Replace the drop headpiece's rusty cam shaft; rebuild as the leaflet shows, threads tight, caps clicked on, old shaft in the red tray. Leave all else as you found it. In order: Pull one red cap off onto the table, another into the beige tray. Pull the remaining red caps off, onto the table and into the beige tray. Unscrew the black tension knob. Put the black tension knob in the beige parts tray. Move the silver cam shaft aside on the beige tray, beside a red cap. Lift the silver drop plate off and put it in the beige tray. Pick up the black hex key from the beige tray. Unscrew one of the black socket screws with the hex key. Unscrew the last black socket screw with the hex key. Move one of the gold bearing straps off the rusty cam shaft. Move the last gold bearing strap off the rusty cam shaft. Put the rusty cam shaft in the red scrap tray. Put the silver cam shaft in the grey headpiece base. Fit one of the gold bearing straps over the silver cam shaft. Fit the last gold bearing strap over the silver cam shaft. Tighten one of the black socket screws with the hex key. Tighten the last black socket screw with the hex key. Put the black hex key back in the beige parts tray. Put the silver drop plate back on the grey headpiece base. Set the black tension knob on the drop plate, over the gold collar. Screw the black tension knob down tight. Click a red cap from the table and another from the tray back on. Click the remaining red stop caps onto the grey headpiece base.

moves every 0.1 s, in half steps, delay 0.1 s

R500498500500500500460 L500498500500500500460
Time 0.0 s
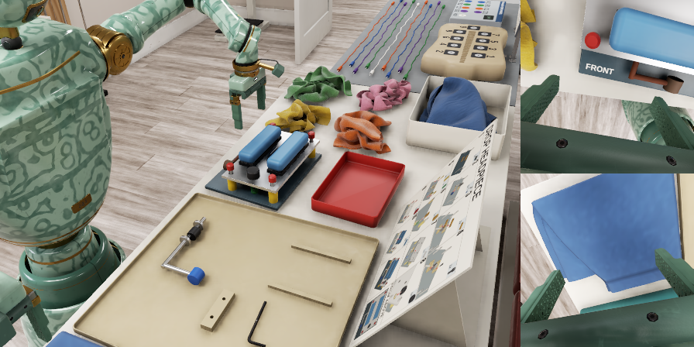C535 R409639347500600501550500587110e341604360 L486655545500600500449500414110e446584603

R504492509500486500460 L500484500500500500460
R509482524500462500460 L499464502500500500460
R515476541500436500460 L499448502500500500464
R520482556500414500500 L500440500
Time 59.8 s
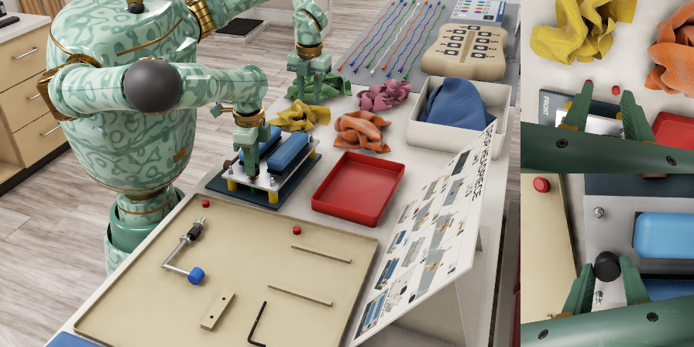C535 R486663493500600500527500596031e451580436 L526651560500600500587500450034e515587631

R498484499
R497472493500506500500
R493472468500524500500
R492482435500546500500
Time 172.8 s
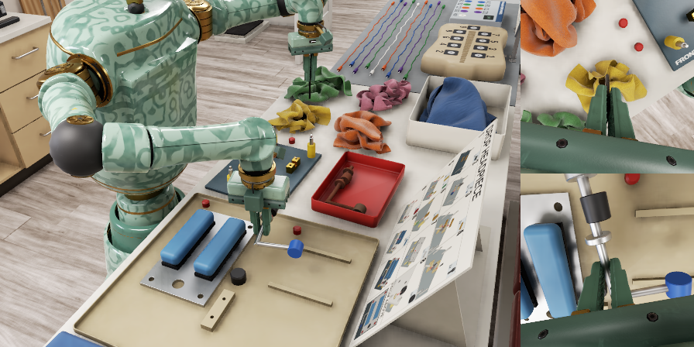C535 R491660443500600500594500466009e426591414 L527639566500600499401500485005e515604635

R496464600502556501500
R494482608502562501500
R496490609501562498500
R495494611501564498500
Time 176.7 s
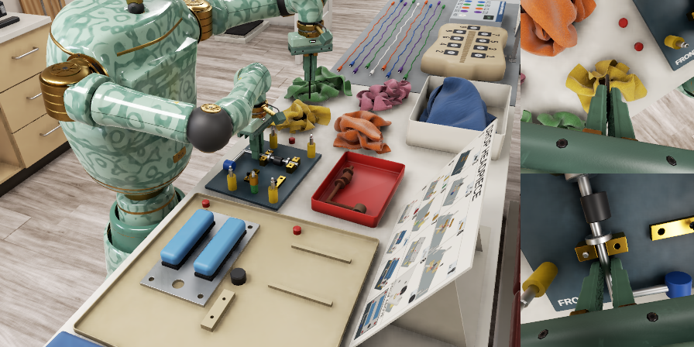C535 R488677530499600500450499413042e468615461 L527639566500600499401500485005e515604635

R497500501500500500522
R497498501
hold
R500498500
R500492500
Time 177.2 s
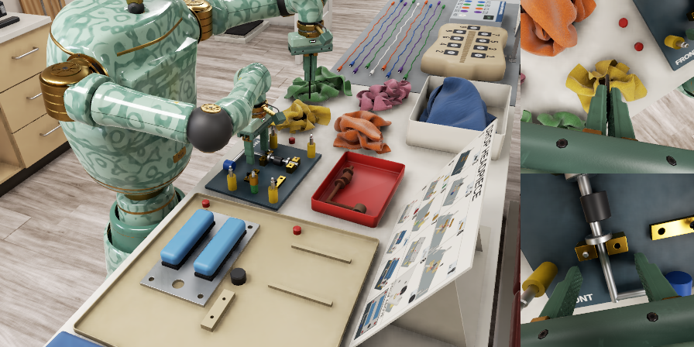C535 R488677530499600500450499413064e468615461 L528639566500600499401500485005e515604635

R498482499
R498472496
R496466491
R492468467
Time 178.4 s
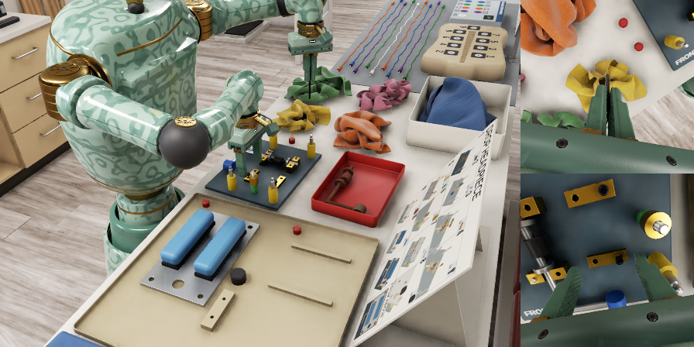C535 R484673509500600500450500413064e459611441 L528639566500600499401500485005e515604635

hold
R500514500500502500500
R500528500500504500500
R499530502
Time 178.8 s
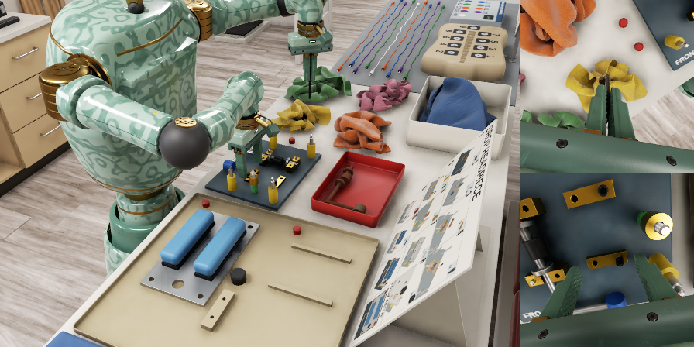C535 R484675509500600500449500414064e459613442 L527639566500600499401500485005e515604635

R499520502
R499510502
hold
hold
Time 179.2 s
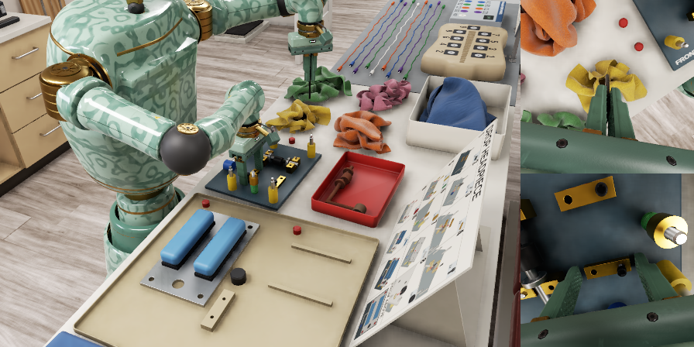C535 R484679510500600500449500414064e459615442 L527639566500600499401500485005e515604635

R497500501500500500460
R497500501500500500460
R500502500500500500460
R500500500500500500490
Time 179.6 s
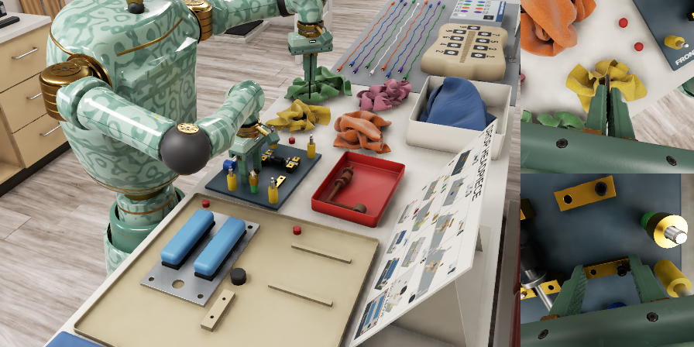C535 R484679510500600500449500414051e459615442 L527639566500600499401500485005e515604635

R500498500500500500490
R500486500500500500490
R501472503
R507458516
R517452531
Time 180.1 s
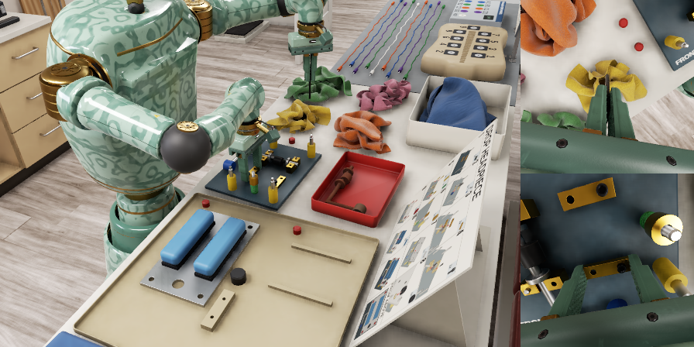C535 R484675510500600500449500414051e460612443 L527639566500600499401500485005e515604635

R532464556500498500500
R543484572
R537500566500498500500
R528506547
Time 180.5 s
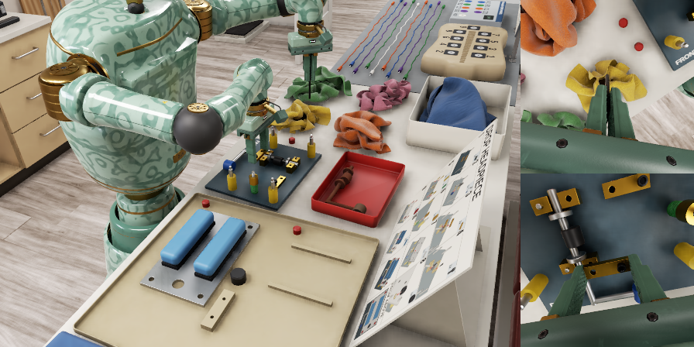C535 R492669522499600499450499414051e467609456 L528639566500600499401500485005e515604635

R513504524
hold
hold
hold
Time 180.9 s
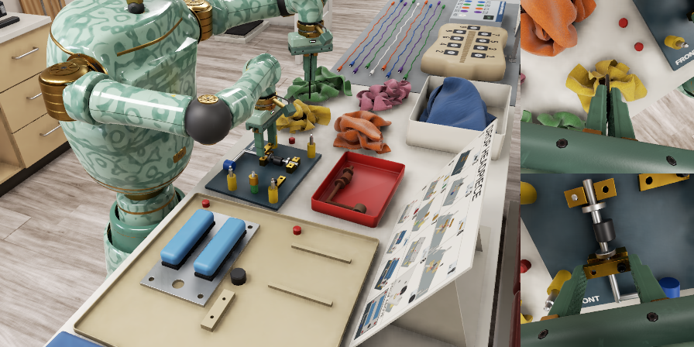C535 R494670527500600500450500413051e468609459 L527639566500600499401500485005e515604635

R497508501501498498500
R497516501
R498518499
R500514500498500499500
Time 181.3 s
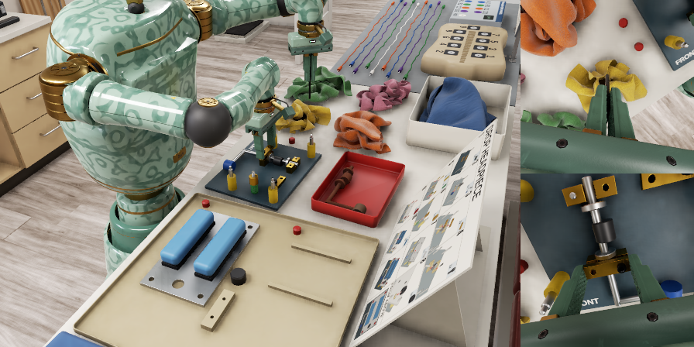C535 R494673527500600500451500413051e468611459 L527639566500600499401500485005e515604635

R500508500
hold
hold
R500500500500500500513
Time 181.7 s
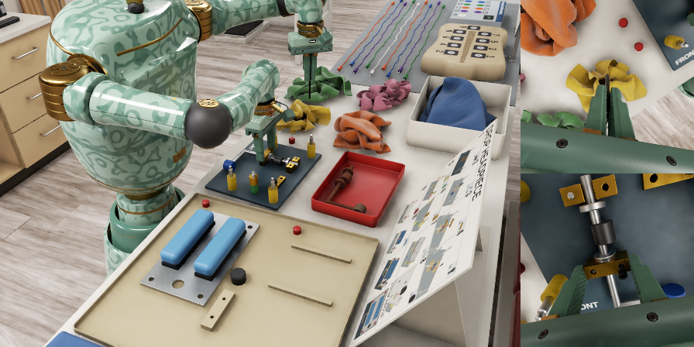C535 R494674527501600500451500413051e468611459 L527639566500600499401500485005e515604635

hold
hold
hold
R498492499
R498478499
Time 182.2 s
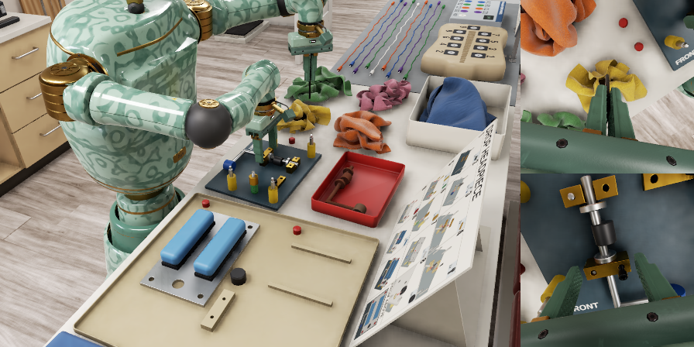C535 R494674527501600500451500413064e468611459 L527639566500600499401500485005e515604635

R500470496
R505472484
R510482459
R518490427
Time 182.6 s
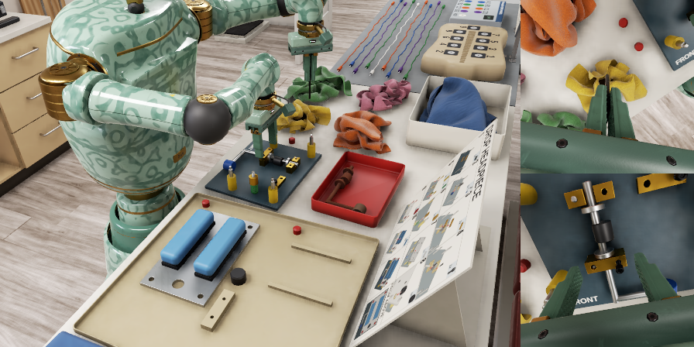C535 R495669524501600500451500413064e467608456 L527639566500600499401500485005e515604635

R523498407
R525504399
R522512416
R513524447
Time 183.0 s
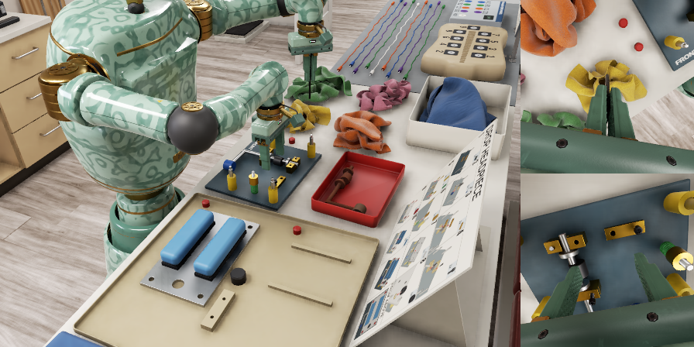C535 R500669505501600500451500413064e460606443 L527639566500600499401500485005e515604635

R505524475500502500500
hold
R500502500500500500500
hold
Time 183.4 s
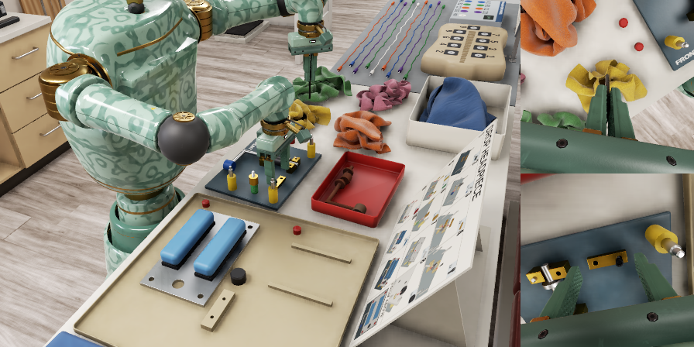C535 R501673500500600500450500413064e459608441 L528639566500600499401500485005e515604635

hold
R500514500
R499528502
R499528502
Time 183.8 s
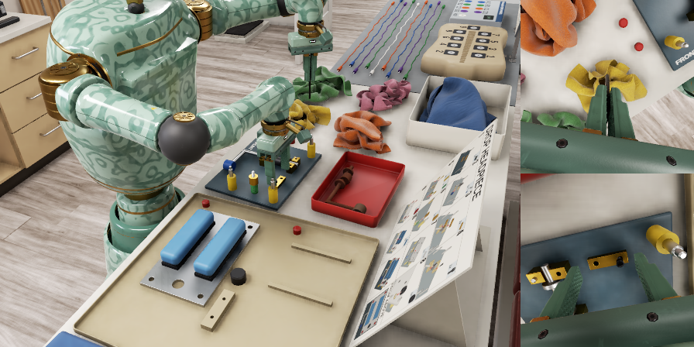C535 R501675500500600500450500413064e459610441 L527639566500600499401500485005e515604635

R498520499
R500510500
hold
hold
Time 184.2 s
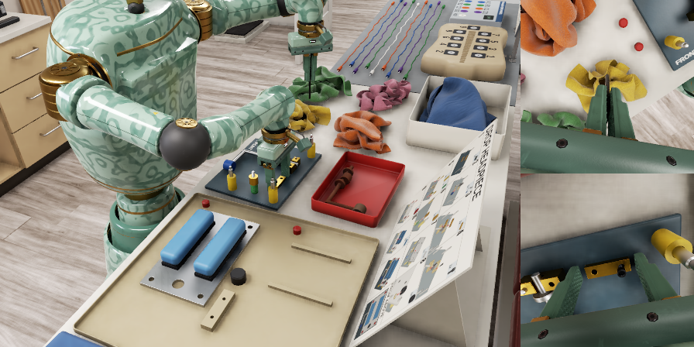C535 R501678500500600500450500413064e459612442 L527639566500600499401500485005e515604635

hold
R497498501500500500460
R498500499500500500460
R498500499500500500460
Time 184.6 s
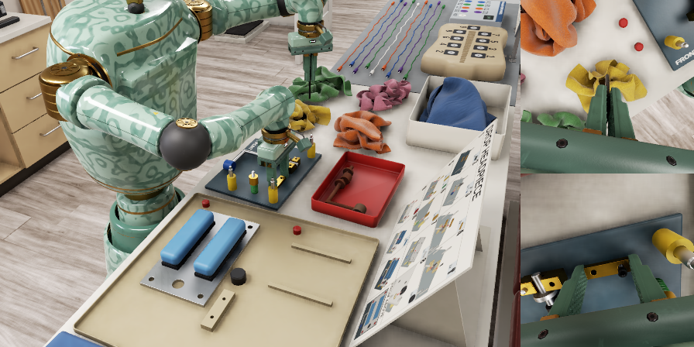C535 R501678500500600500450500413051e459612442 L527639566500600499401500485005e515604635

R500500500500500500490
R500492500500500500490
R500478500500500500490
R504464509
R512454523
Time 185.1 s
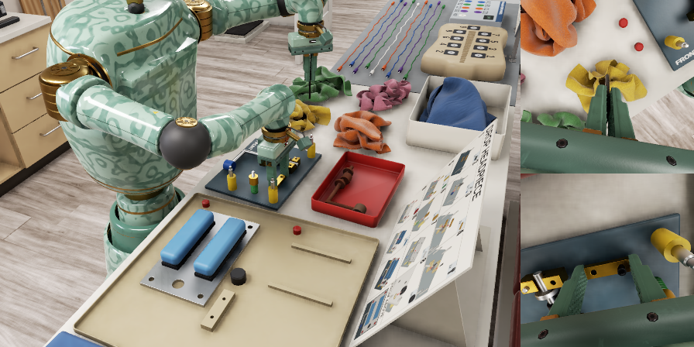C535 R501676500500600500450500413051e460609442 L528639566500600499401500485005e515604635

R523460544
R538476565
R541494571
R534506557499500497500
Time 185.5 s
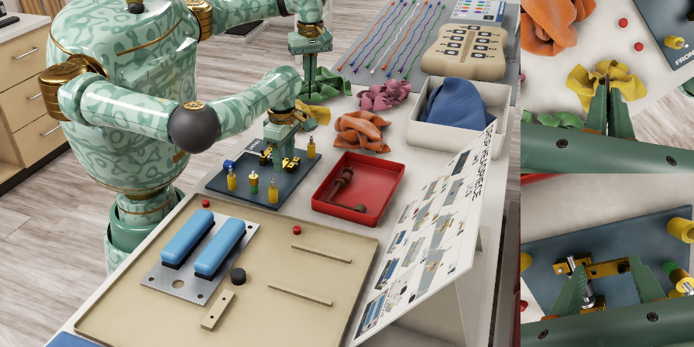C535 R508669511499600500450500413051e467606454 L528639566500600499401500485005e515604635

R519508535
R508504514
hold
hold
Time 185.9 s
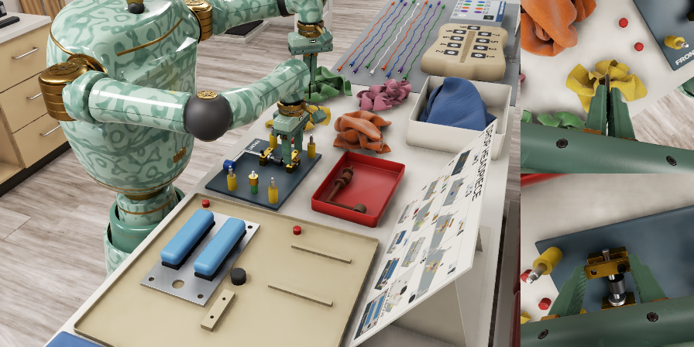C535 R511670517501600500450500413051e468607459 L528639566500600499401500485005e515604635

hold
R499506497
R499514497
R499516497502500501500
R500514500
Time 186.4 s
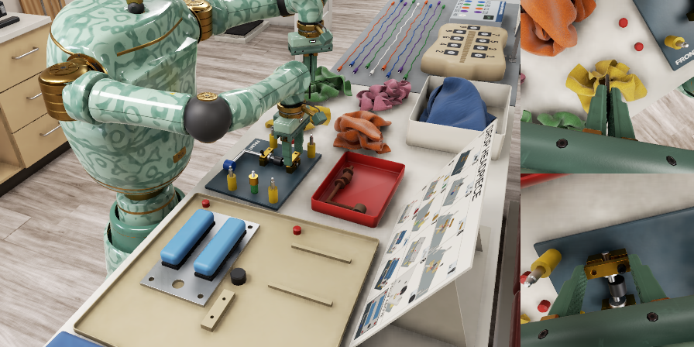C535 R511673517500600500450500413051e468609459 L528639566500600499401500485005e515604635

R500508500500500500500
hold
hold
R500500500
hold
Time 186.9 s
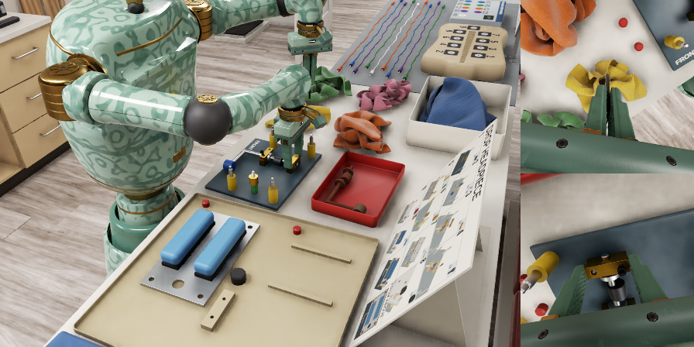C535 R512674517500600500450500413051e468609459 L527639566500600499401500485005e515604635

hold
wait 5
R500498500500500500513
hold
hold
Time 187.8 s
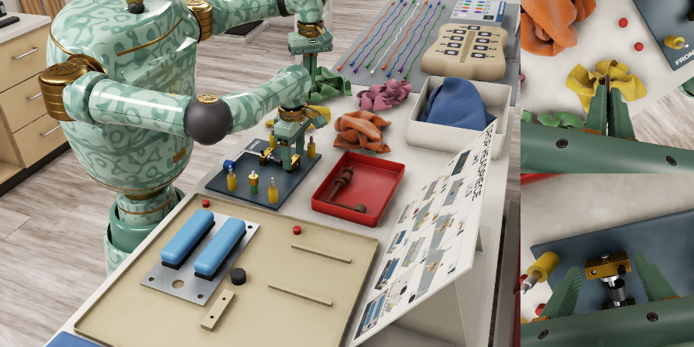C535 R512673517500600500451500413064e468609459 L528639566500600499401500485005e515604635

R497492501
R497480501
R498466499
R498456499
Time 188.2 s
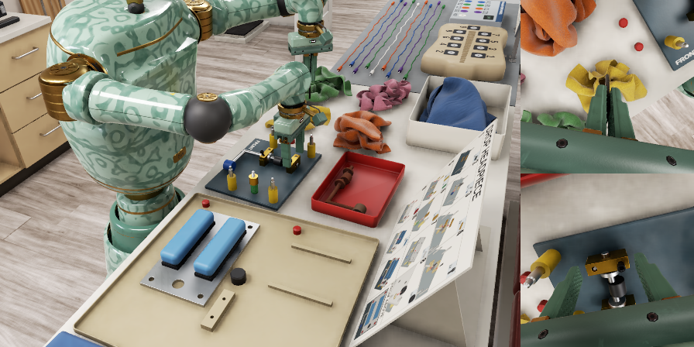C535 R512670517500600500451500413064e468607458 L528639566500600499401500485005e515604635

R488440488500490500500 L493498484500504500500
R474420473500478500500 L485498459500508500500
R455422450500460500500 L476498427500512500500
R435438429500442500500 L469498403500516500500
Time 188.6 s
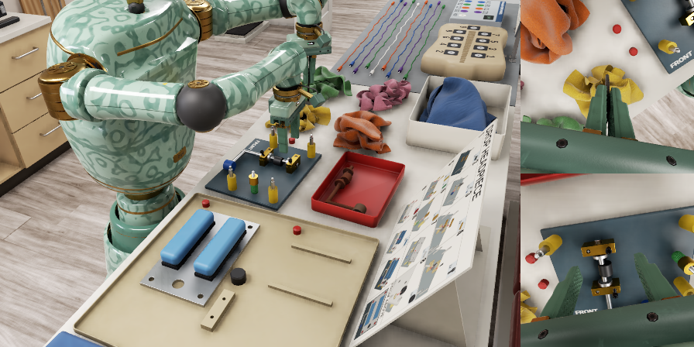C535 R507655511501600500465500406064e465596451 L525639557500600499400500490005e519605627

R420458415499430502500 L464498388500518500500
R412478408499426502500 L462498384500518500500
R410492405499424502500 L462502384498520499500
R410498405499424502500 L463506385498520499500
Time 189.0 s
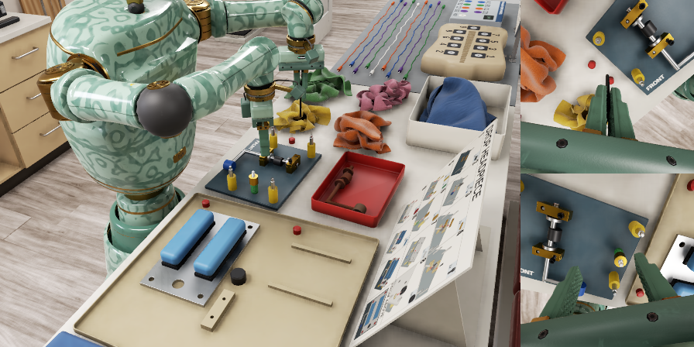C535 R489649492501600500517500401064e450589431 L517639533499600500400499504005e526605602

R410498405498422503500 L465520391498518499500
R411500407498422503500 L466538401498516499500
R412500408499424502500 L476548427498512499500
R414500410499426502500 L487550460497508501500
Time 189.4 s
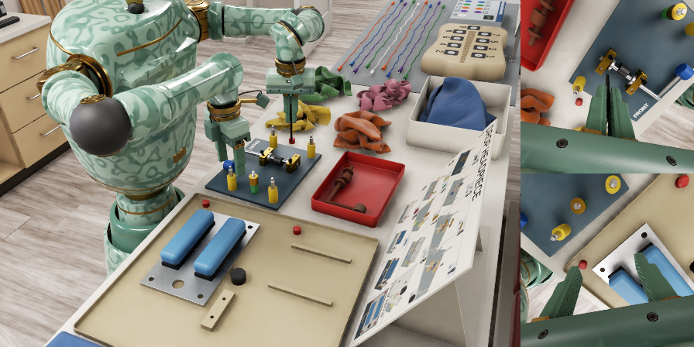C535 R471649472501600500567500426064e426587415 L511646513500600501401500516005e525608582

R427502424499436502500 L495544485
R445504444499452502500 L497534498
R467502466499470502500 L499520502
R483500485
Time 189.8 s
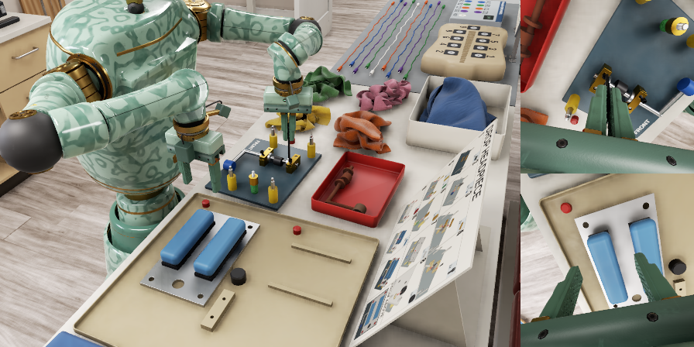C535 R459650460501600501589500455064e407588409 L510654511499600500402499517005e525613581

R495500497
hold
hold
L500500500501492498500
